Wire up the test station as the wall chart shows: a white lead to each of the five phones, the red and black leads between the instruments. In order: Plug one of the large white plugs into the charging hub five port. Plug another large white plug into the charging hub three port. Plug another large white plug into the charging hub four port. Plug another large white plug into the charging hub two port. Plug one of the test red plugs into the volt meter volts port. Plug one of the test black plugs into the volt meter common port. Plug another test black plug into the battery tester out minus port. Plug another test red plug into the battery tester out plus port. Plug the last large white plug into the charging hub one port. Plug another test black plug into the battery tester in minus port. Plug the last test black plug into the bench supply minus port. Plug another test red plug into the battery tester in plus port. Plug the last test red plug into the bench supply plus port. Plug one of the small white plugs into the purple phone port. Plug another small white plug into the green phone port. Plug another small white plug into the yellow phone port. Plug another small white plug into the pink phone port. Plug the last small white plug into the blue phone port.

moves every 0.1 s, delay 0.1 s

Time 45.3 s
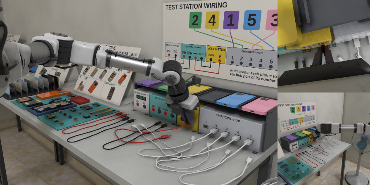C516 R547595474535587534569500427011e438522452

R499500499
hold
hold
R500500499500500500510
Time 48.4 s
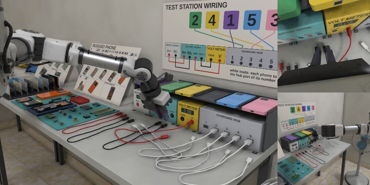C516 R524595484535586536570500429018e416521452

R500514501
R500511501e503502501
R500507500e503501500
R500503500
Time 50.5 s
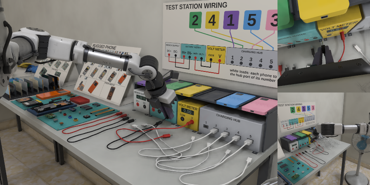C516 R531590480536586535570501428011e423519453

R513511496
R508509499
R503505501
hold
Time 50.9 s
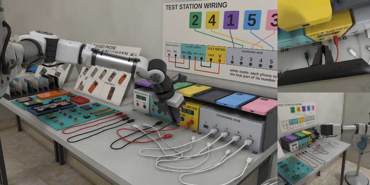C516 R536594479536586535569501428011e427521453

R500501500
hold
hold
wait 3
R501500501500501500500
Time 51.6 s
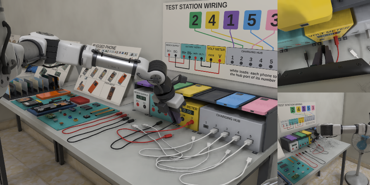C516 R536594479536586535569501428011e427522453

R503499502
R504499503
R504500503
R503500503
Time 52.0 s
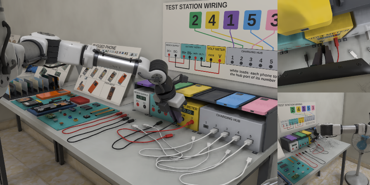C516 R537594480536586535568501427011e428522453

R504500503e503498500
R505500504e504498500
R506500505e505499500
R506500505
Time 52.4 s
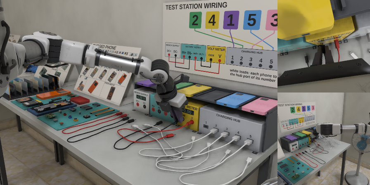C516 R538594481536587534568501427011e430521453

R506500505
R506500505
R507500506
hold
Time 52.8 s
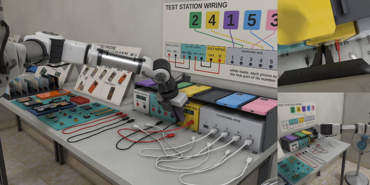C516 R539594482535587534569501427011e431521453

hold
R503500502
R502500501
R501500500
R500500499
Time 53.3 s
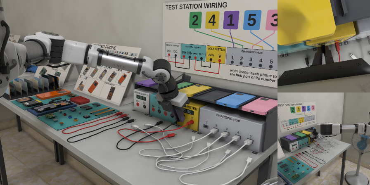C516 R539594482536587535569501427011e431522453

hold
hold
R500500499500500500510
R500500499500500500507
hold
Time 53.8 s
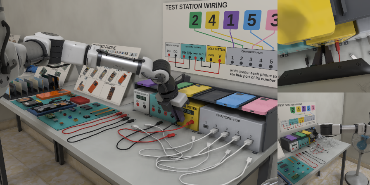C516 R539594482536586535569501427011e430522453

hold
hold
hold
R499499500
R498497499
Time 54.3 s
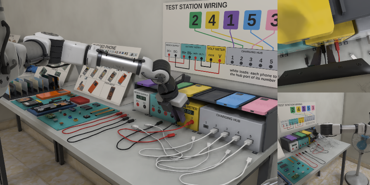C516 R539594482536586535568501427018e430522453

R497493498
R495490497
R491487498
R486485503e485487499
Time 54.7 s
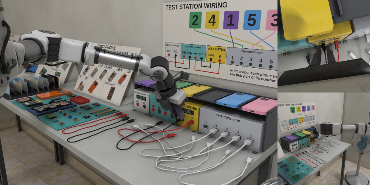C516 R537590481536586535568501427018e427519453

R479487509500499500500
R473493515499497500500
R472501517499497500500
R475510516500498500500e483504499
